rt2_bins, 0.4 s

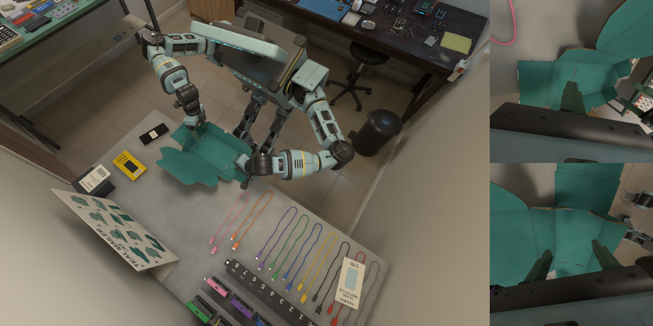R 490 -33 967, 11 21 -97, -90 -39 -19, 75. L 515 202 929, 4 -59 -81, 4 -80 59, 0. Base. Camera 840 504 1883, -34 -27 -90, -61 79 -1

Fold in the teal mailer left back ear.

0 127 137 106 103 145 78 80 176 151 96 96 127 128 255 128 128 128
